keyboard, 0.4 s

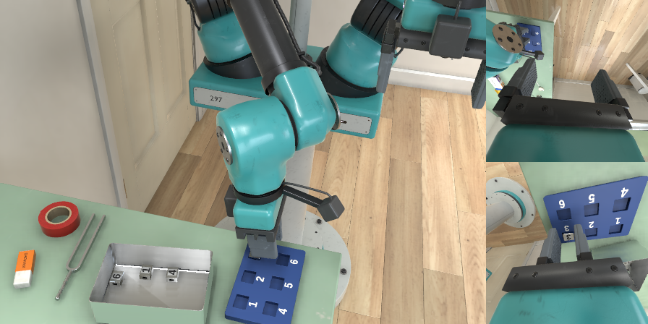R 44 567 493, 14 99 -4, -24 0 -97, 25. L 219 300 498, 0 100 0, 96 0 -29, 94. Camera 612, 1 65 76, 100 -2 0

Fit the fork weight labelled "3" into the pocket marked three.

R> r60 w1 z40
